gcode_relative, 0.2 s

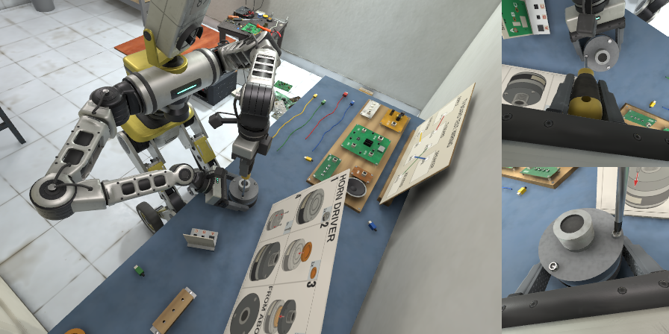R 439 -52 805, 56 66 -50, 76 -65 -1, 92. L 466 -83 993, -1 0 -100, -36 93 0, 33. Base. Camera 749 -440 1538, -39 51 -77, 71 69 10

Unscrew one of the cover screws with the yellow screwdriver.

T1 G91 G1 X0.0 Y0.0 Z0.0 A0.0 B0.0 C0.0 S88.2
T2 G91 G1 X-1.2 Y-0.5 Z-0.4 A-0.3 B-0.2 C-25.6 S17.6
